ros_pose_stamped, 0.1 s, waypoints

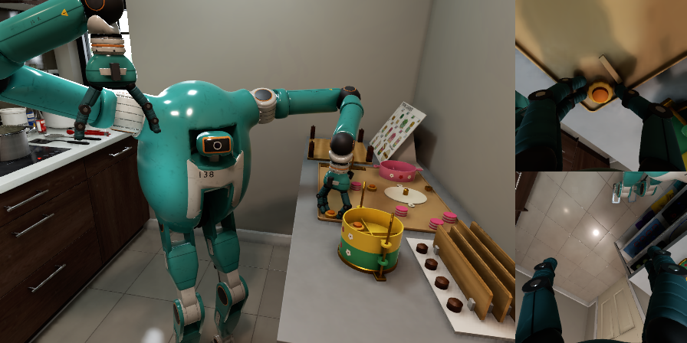R 288 -301 357, 0 0 -100, 0 100 0, 126, tips 0 -75 146, 12 74 147, -12 74 147. L 353 311 22, -1 -2 -100, 100 8 -1, 40, tips 0 28 145, 12 -29 147, -12 -29 147. Base. Camera 984 -420 519, -77 52 -36, 55 83 3
right_pose: {position: {x: 0.2881, y: -0.3009, z: 0.3566}, orientation: {x: 0.000, y: -1.000, z: 0.001, w: 0.001}}
right_gripper: {position: 0.1261}
right_thumb: {thumb_x: 0.0000, thumb_y: -0.0749, thumb_z: 0.1456}
right_index: {index_x: 0.0115, index_y: 0.0736, index_z: 0.1467}
right_middle: {middle_x: -0.0115, middle_y: 0.0736, middle_z: 0.1467}
left_pose: {position: {x: 0.3528, y: 0.3111, z: 0.0220}, orientation: {x: 0.677, y: 0.736, z: -0.008, w: 0.003}}
left_gripper: {position: 0.0402}
left_thumb: {thumb_x: 0.0000, thumb_y: 0.0285, thumb_z: 0.1452}
left_index: {index_x: 0.0115, index_y: -0.0290, index_z: 0.1468}
left_middle: {middle_x: -0.0115, middle_y: -0.0286, middle_z: 0.1467}
base: {forward: 0.0000, left: 0.0000, turn_left: 0.000}

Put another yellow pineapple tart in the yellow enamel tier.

right_pose: {position: {x: 0.2881, y: -0.3010, z: 0.3567}, orientation: {x: 0.000, y: -1.000, z: -0.001, w: -0.001}}
left_pose: {position: {x: 0.3531, y: 0.3109, z: 0.0217}, orientation: {x: 0.681, y: 0.733, z: -0.005, w: 0.000}}
left_gripper: {position: 0.0313}
left_thumb: {thumb_x: 0.0000, thumb_y: 0.0250, thumb_z: 0.1452}
left_index: {index_x: 0.0115, index_y: -0.0240, index_z: 0.1468}
left_middle: {middle_x: -0.0115, middle_y: -0.0241, middle_z: 0.1467}
base: {forward: 0.0001, left: -0.0001, turn_left: 0.000}
